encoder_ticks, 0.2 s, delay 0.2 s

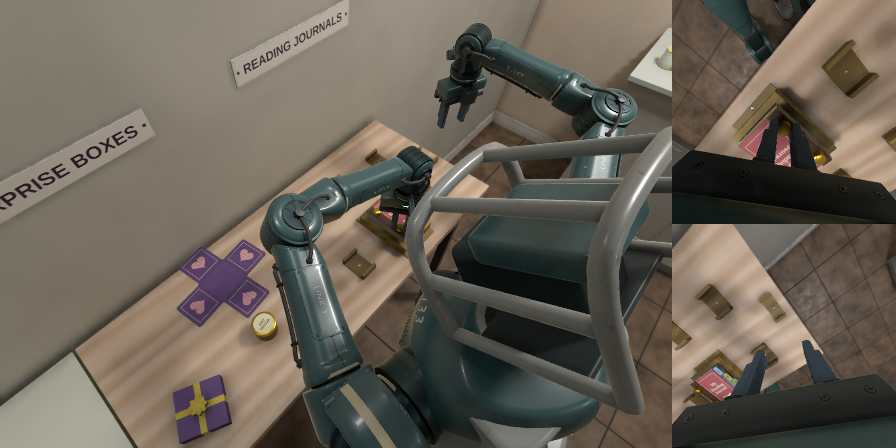R joints 117 64 -107 82 -80 99 -149, 478 -430 178, 0 -2 -100, -24 -97 2, 51. L joints 105 -13 -103 81 -72 76 40, 354 -154 75, -1 0 -100, 76 65 -1, 17. Torso joints 297. Base. Camera 33 274 822, 46 -34 -82, -60 -80 -1
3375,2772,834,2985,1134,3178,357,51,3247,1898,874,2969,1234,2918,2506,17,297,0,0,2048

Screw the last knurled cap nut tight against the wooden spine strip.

3373,2773,834,2987,1133,3175,357,51,3207,1902,909,2965,1183,2959,1923,9,299,0,0,2048
